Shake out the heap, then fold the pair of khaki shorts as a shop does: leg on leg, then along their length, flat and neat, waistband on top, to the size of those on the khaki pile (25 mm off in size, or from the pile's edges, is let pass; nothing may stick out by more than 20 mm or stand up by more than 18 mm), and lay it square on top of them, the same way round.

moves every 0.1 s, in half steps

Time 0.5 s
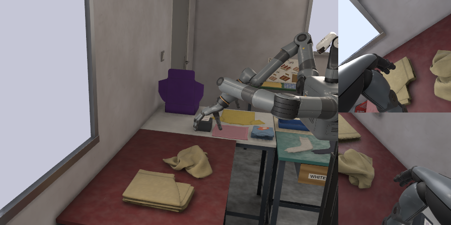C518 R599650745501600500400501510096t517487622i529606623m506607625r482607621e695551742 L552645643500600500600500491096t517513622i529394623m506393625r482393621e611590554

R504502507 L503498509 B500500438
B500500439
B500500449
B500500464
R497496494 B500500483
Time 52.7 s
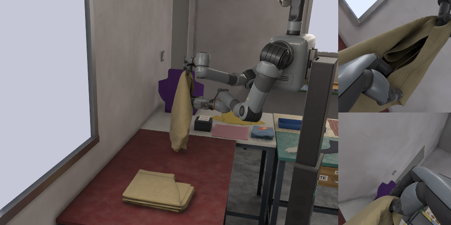C518 R529597738482582554476443579001t513535624i524550625m506555626r487548621e620603727 L540639749452500588588495548010t517468624i524442625m506439625r486439621e601622633

Lt500494500i499507500m500505500r501506500
Lt500494500i499507499m500505500r501506500
Lt500493499i499507498m500505500r501506500
Lt500492499m500506500r501506500
Lt500496499i500504499m500506500r500506499
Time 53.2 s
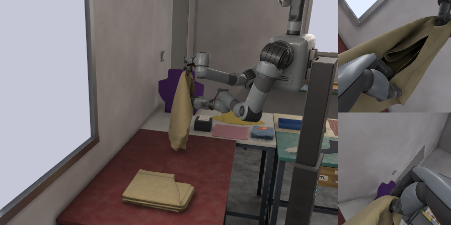C518 R529597738482582554476443579001t513535624i524550625m506555626r487548621e620603727 L540639749452500588588495548000t516464625i524448625m506446626r487450621e601622633

Li500503499m500507499
Lt502483495i499510497m500505497
Lt504471489i499516493m500507495
Lt505462482i498521490m500510493
hold
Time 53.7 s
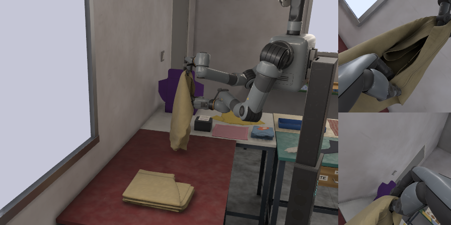C518 R529597738482582554476443579001t513535624i524550625m506555626r487548621e620603727 L540639748452500588588495548000t515461624i524448625m506448625r487453621e601622633

hold
Lt506465483m500510495
hold
hold
hold
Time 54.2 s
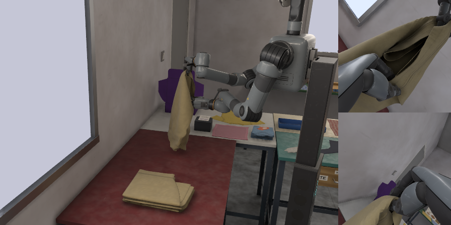C518 R529597738482582554476443579001t513535624i524550625m506555626r487548621e620603727 L540639749452500588588495548000t515461624i524448625m506448625r487453621e601622633

hold
hold
hold
hold
hold
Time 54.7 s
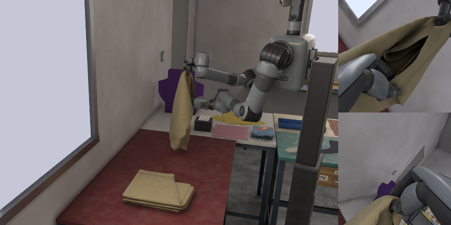C518 R529597738482582554476443579001t513535624i524550625m506555626r487548621e620603727 L540639749452500588588495548000t515461624i524448625m506448625r487453621e601622633

hold
hold
hold
hold
hold
hold
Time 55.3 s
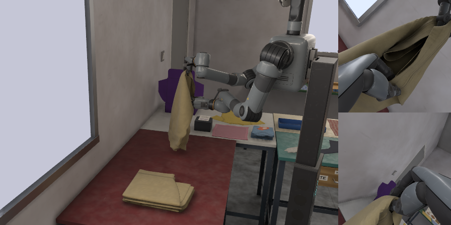C518 R529597738482582554476443579001t513535624i524550625m506555626r487548621e620603727 L540639749452500588588495548000t515461624i524448625m506448625r487453621e601622633

R500504508500488500500 L513494490491498506500
R498510518499476499500 L526488478483496508500
R500512525499470499500 L530486474480496511500
R502510526497468500500 L530484474479496512500
R501510524497470500500e540510547 L530486477479496512500
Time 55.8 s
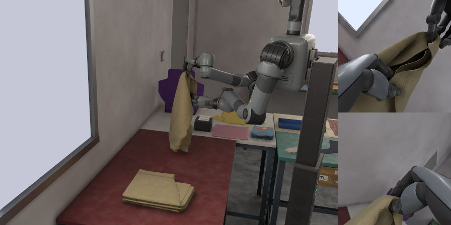C518 R528600742473583548459444573001t514535624i524550625m506555626r487548621e628608734 L545636743449509586586509550000t515461624i524448625m506448625r487453621e605624628

R497512523499470499500e537504550 L529488475480496511500
R495512524497468497500 L527488474481496512500
R498512524497470497500 L526486475481496512500e502504473
R507508519499472499500 L515478472477500511500e481500463
R515506513499472499500 L503472466472504511500e465498453
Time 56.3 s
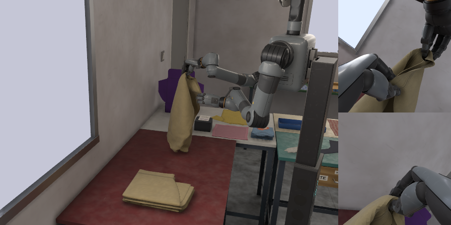C518 R527604748463585538439447559001t514535624i524550625m506555626r487548621e639609745 L551633736445520581583528549000t515461624i524448625m506448625r487453621e606625620

R517504512499472499500 L498470463470506509500e474496450
R517506512497472497500 L499470465470506509500e497498453
R518506513497472497500 L499468465472506511500e502498456
R520506514499472499500 L499468465472504511500
R518504513499474499500 L499468465472504511500
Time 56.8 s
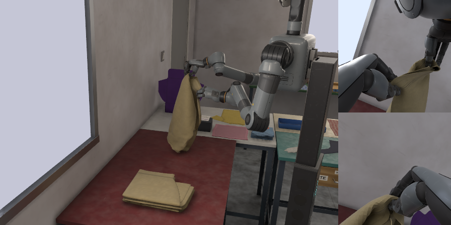C518 R532606751457587525424450542001t515535624i524551625m506554626r487547621e652610753 L551625726446537576581548534000t515461624i524448625m506448625r487453621e602624607

R518506513497474497500 L499470465472506511500
R515506513497472497500 L496470465470506509500
R514504514499474499500 L498472466473504509500
R510500510500484500500 L500484477484502507500
L502496490494502503500
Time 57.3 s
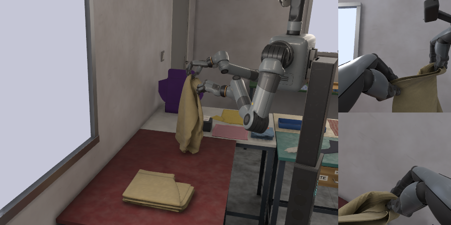C518 R536608753454588513416453525002t517534624i524551625m506553626r487547621e662606760 L550618718445550568577561517000t515460624i524448625m506448625r487453621e599622598

hold
L500500497
hold
R501498499500500500500
hold
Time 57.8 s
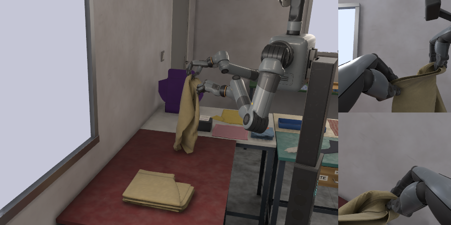C518 R536608753454588512415453525002t517534624i524551625m506553626r487547621e662606760 L550618718446550567577561517000t515460624i524448625m506448625r487453621e598622598

hold
hold
R500498500500500500500
hold
hold
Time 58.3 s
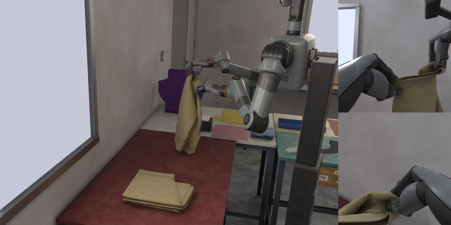C518 R536608752454588512415453525002t517534624i524551625m506553626r487547621e662606760 L550618717446550567577561517000t515460624i524448625m506448625r487453621e598622598

hold
hold
R500500503t503529488i499484493m500492495r500504500
Rt501509496i500502499m500506498r499515501
Rt500488499i502520500m500519499r498524501
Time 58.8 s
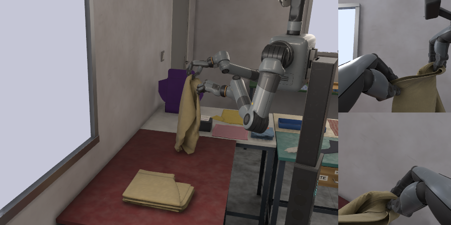C518 R536608752454588512415453525003t517535624i524553626m506555626r487552622e662606760 L550618717446550568577561517000t515460624i524448625m506448625r487453621e598622598

Rt499481500i502523500m500522499r498524500
Rt499478500i502521499m500518500
Rt499487500i501512499r499508499
Rt500496500i500504499m500503500
Rt500501500
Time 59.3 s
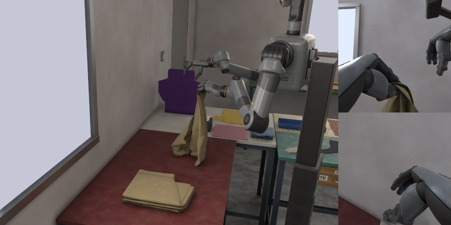C518 R536608752454588512415453525048t517514623i526578624m506578625r485577621e662606760 L550619717446550567577561517000t514460624i524448625m506448625r487453621e598622598

hold
hold
hold
hold
hold
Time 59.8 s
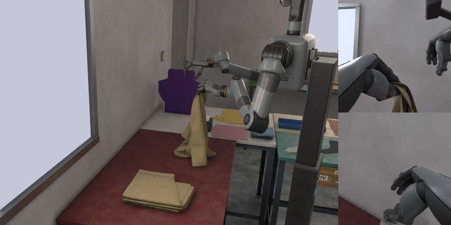C518 R536608752454588512415453525046t517516623i526578624m506578625r485577621e662606760 L550618717446550568577561517000t514460624i524448625m506448625r487453621e598622598

hold
hold
hold
hold
hold
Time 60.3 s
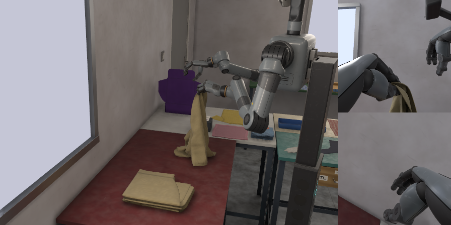C518 R536608752454588512415453525046t517516623i526578624m506578625r485577621e662606760 L550618717446550568577561517000t514460624i524448625m506448625r487453621e598622598

hold
hold
hold
hold
hold
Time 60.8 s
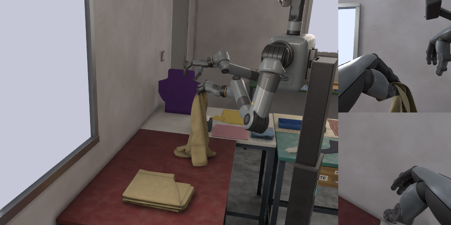C518 R536608752454588512415453525046t517516623i526578624m506578625r485577621e662606760 L550618717446550568577561517000t514460624i524448625m506448625r487453621e598622598

hold
hold
hold
hold
hold
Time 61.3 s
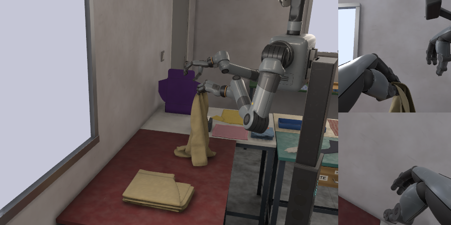C518 R536608752454588512415453525046t517516623i526578624m506578625r485577621e662606760 L550618717446550568577561517000t514460624i524448625m506448625r487453621e598622598

hold
hold
hold
hold
hold
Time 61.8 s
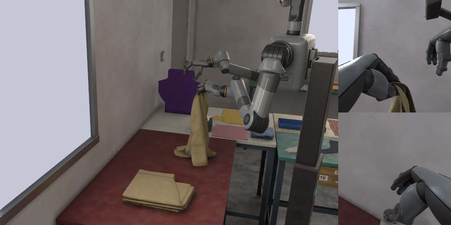C518 R536608752454588512415453525046t517516623i526578624m506578625r485577621e662606760 L550618717446550568577561517000t514460624i524448625m506448625r487453621e598622598

hold
hold
hold
hold
hold
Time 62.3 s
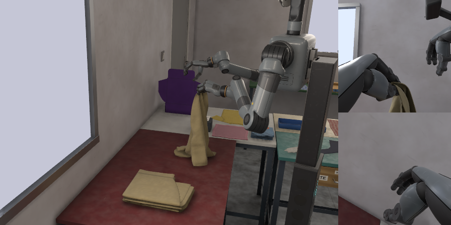C518 R536608752454588512415453525046t517516623i526578624m506578625r485577621e662606760 L550618717446550568577561517000t514460624i524448625m506448625r487453621e598622598

hold
R510522513498494507500t500498500i500502500m500502500r500503500 L490482496504498504500
R519542529493488513500t500493500i501507500m500507500r499508500 L479466490507496507500
R525552532488486517500t500493500 L476460490508496509500
R526550527487486518500 L476460490510496510500
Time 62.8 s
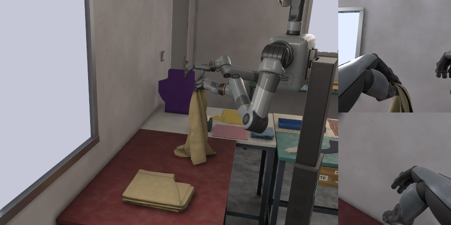C518 R539615756447585504418447521056t517511624i527583624m506583625r484584621e672608760 L546613716442545568574564521000t514460624i524448625m506448625r487453621e597621597

R526552522488486517500 L476462490511496509500
R525550520488484517500 L473462490511496509500
R522550520488484517500 L472462488510494510500
R522550520488486517500 L475462488508496509500
R524552522488486517500 L476462490508496509500
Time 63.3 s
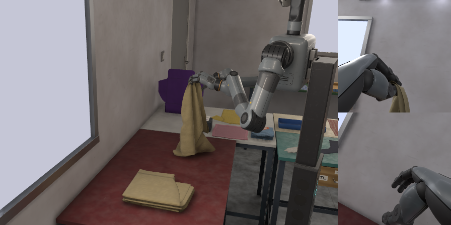C518 R545628761436576488424438517059t517509623i527585624m506585625r484585621e684607759 L539603713437534569568567529000t514460624i524448625m506448625r487453620e594620597

R525550520488484517500 L475460491510496510500
R525550520488484517500 L475460491511496509500
R522550520487484518500 L475462491511496509500
R522550520487484518500 L476462490510496510500
R522550520488486517500 L475462488508494509500
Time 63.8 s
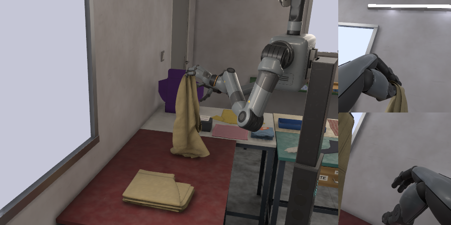C518 R551641766427562470432428514059t517509623i527585624m506585625r484585621e683603763 L532592711432522570561569538000t514460624i524448625m506448625r487453621e592620598

R522552520488486517500 L473462490510494507500
R521550519488484517500 L475462491511496509500
R522550520488484517500 L476462490510496510500
R521548519488486517500 L476466490508496509500
R513530510493492510500 L485478493506498506500
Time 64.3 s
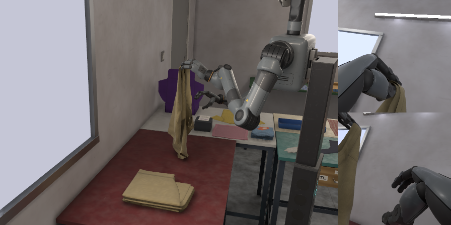C518 R558656772424544452444418514059t517509623i527585624m506585625r484585621e670606762 L524581708427510568553570547000t514460624i524448625m506448625r487453620e588619600

R504508501
L503496497
L504496499
hold
R501500501
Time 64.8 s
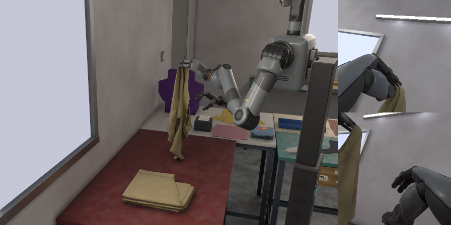C518 R558657772424543451445418514059t517509623i527585624m506585625r484585621e668606761 L524580707427509568553571547000t514460624i524448625m506448625r487453620e588619601

hold
R501500501
hold
hold
hold
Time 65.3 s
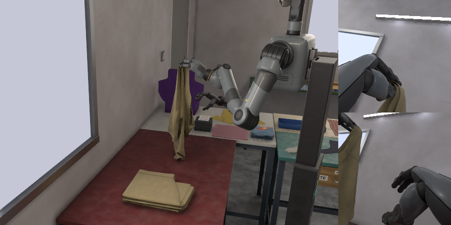C518 R558657772424543451445418514059t517509623i527585624m506585625r484585621e668606761 L523580708427509568553571547000t514460624i524448625m506448625r487453620e588619601

hold
hold
hold
hold
hold
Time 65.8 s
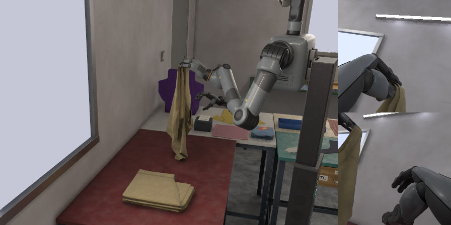C518 R558657772424543451445418514059t517509623i527585624m506585625r484585621e668606761 L523580708427509568553571547000t514460624i524448625m506448625r487453620e588619601

hold
hold
hold
hold
hold
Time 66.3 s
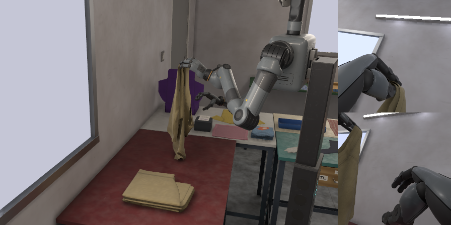C518 R558657772424543451445418514059t517509623i527585624m506585625r484585621e668606761 L523580708427509568553571547000t514460624i524448625m506448625r487453620e588619601

hold
hold
hold
hold
hold
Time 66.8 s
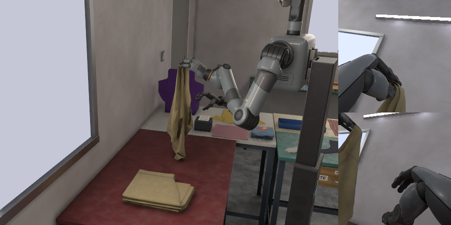C518 R558657772424543451445418514059t517509623i527585624m506585625r484585621e668606761 L523580708427509568553571547000t514460624i524448625m506448625r487453620e588619601

hold
hold
hold
hold
hold
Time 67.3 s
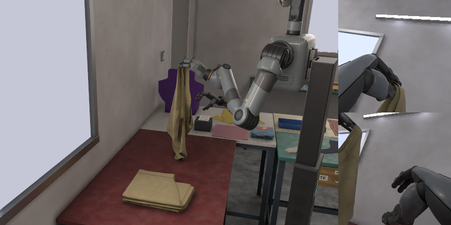C518 R558657772424543451445418514059t517509623i527585624m506585625r484585621e668606761 L523580708427509568553571547000t514460624i524448625m506448625r487453620e588619601

hold
hold
hold
hold
hold
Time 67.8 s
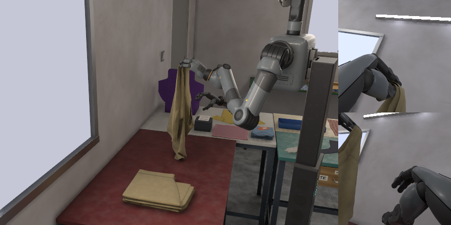C518 R558657772424543451445418514059t517509623i527585624m506585625r484585621e668606761 L523580708427509568553571547000t514460624i524448625m506448625r487453621e588619601

hold
hold
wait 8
L496496499490494493500
L489494497480488488500
L487492498475486488500
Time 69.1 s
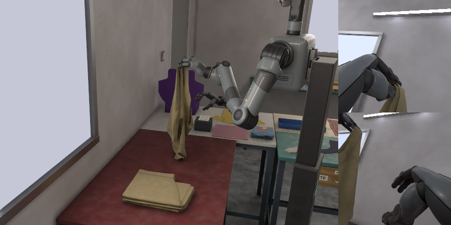C518 R558657772424543451445418514059t517509623i527585624m506585625r484585621e668606761 L522580707424519562554572544000t514460624i524448625m506448625r487453620e587619602

L487494498473486487500
L487494498475486485500
L487494498475486485500
L484494498473484487500
L486492500475484488500
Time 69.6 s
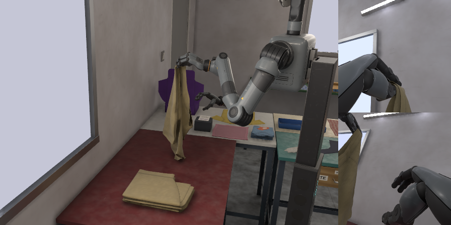C518 R558657772424543451445418514059t517509623i527585624m506585625r484585621e668606761 L517579706421543543558574533000t514460624i524448625m506448625r487453620e583618611

L486492500476486487500e477490536
L484494498475486485500
L484494498475486485500
L486494500476486487500
L484494498476486487500
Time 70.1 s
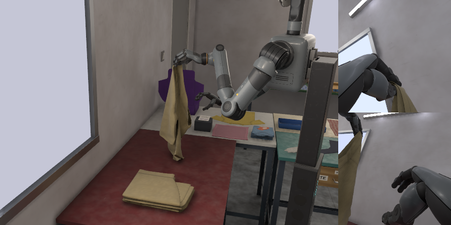C518 R558657772424543451445418514059t517509623i527585624m506585625r484585621e668606761 L513579705423560521564573524000t514460624i524448625m506448625r487453620e578615621

L484494498476486487500
L486494500473484487500
L487496498476486487500
L492496500486492491500
hold
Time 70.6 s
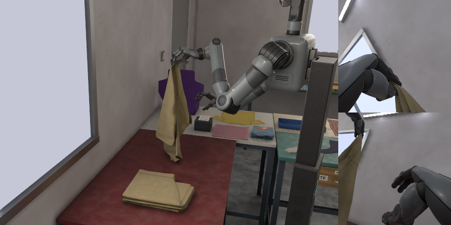C518 R558657772424543451445418514059t517509623i527585624m506585625r484585621e668606761 L510578705429570500569570517000t514460624i524448625m506448625r487453620e573611631

hold
hold
hold
hold
hold
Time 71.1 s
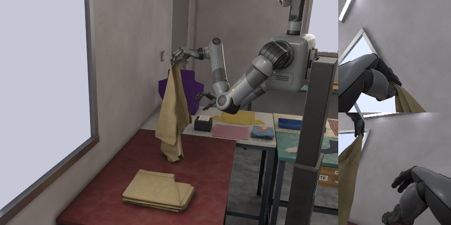C518 R558657772424543451445418514059t517509623i527585624m506585625r484585621e668606761 L510578705429570500569570517000t514460624i524448625m506448625r487453620e573611631

hold
hold
hold
hold
hold
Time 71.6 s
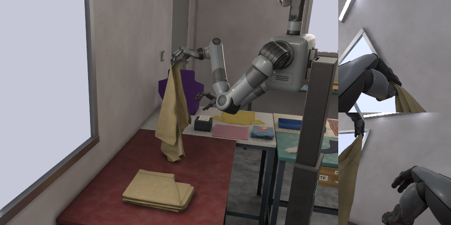C518 R558657772424543451445418514059t517509623i527585624m506585625r484585621e668606761 L510578705429570500569570517000t514460624i524448625m506448625r487453621e573611631

hold
hold
hold
hold
hold
